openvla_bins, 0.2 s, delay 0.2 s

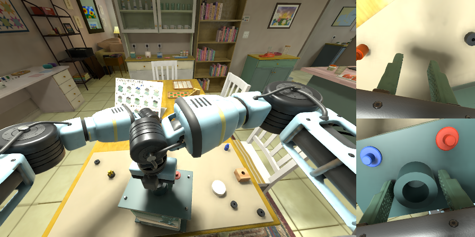R -61 205 370, 0 78 63, 99 9 -11, 63. L -122 162 617, 0 78 62, 76 40 -50, 36. Base. Camera 618, 0 -78 -62

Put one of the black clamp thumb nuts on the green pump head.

128 123 124 128 128 128 152 134 125 123 128 128 128 83 128 128 128
